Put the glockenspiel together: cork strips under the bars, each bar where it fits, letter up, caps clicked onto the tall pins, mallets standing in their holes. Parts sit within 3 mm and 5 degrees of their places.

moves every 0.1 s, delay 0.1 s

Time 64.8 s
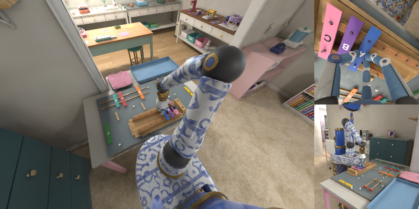C554 R509661353501600498411500454009t500474646i504503647m494503646e543540310

Rt500497500i520511500m483511501
R500500500t500496501i521511502m481511502
Rt500494501i518510503e505502501
Rt500497501
Rt500498500
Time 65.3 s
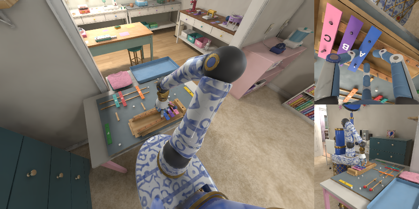C554 R509661353501600498411500454041t500470647i524514647m476514647e544540310

hold
Rt500501500
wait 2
R499491501t500499500i501501500m498501500
R495484502t500498500
R481481507
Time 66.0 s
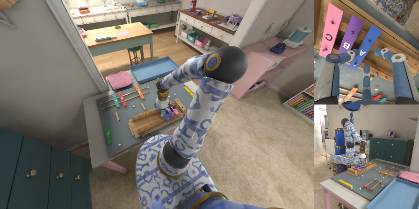C554 R509658353501600498411500454045t500470647i526515647m474515647e543539308

R465484513
R452490518
R445496520500500501500
R442499521
R442500521
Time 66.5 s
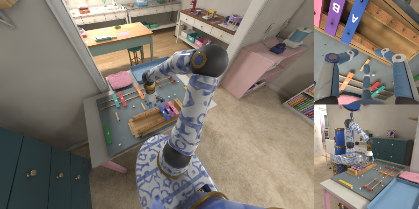C554 R484653362501600498411500454047t500468647i527516647m473516647e533544320

R441500521
R441500521501501501500
R441500522502501501500
R442500521
R441500521e461529522
